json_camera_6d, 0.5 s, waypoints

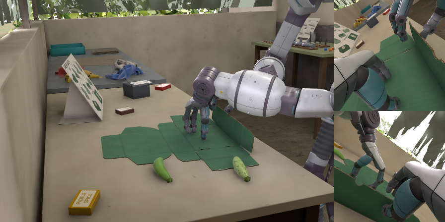R 215 -8 1524, -52 84 13, -83 -47 -30, 33, tips 21 32 153, 30 85 155, 6 85 155. L 118 81 1433, 3 96 28, 41 25 -88, 58, tips 27 -21 153, 28 -99 155, 6 -99 154. Base. Camera 1285, -3 -96 -28
{"right": {"position": [0.215, -0.008, 1.524], "rotation": [0.188, 0.265, -0.946, -0.830, -0.471, -0.297], "gripper": 0.033, "thumb": [0.021, 0.032, 0.153], "index": [0.030, 0.085, 0.155], "middle": [0.006, 0.085, 0.155]}, "left": {"position": [0.118, 0.081, 1.433], "rotation": [0.914, -0.140, 0.381, 0.405, 0.250, -0.880], "gripper": 0.058, "thumb": [0.027, -0.021, 0.153], "index": [0.028, -0.099, 0.155], "middle": [0.006, -0.099, 0.154]}, "base": [0.000, 0.000, 0.000]}

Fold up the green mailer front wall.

{"right": {"position": [0.202, 0.009, 1.526], "rotation": [0.198, 0.267, -0.943, -0.978, -0.006, -0.207], "gripper": 0.031, "thumb": [0.021, 0.031, 0.153], "index": [0.030, 0.080, 0.155], "middle": [0.006, 0.081, 0.155]}, "left": {"position": [0.118, 0.061, 1.428], "rotation": [0.910, -0.143, 0.389, 0.414, 0.260, -0.872], "gripper": 0.061, "thumb": [0.021, -0.017, 0.153], "index": [0.030, -0.098, 0.155], "middle": [0.006, -0.100, 0.154]}, "base": [0.000, 0.000, 0.000]}
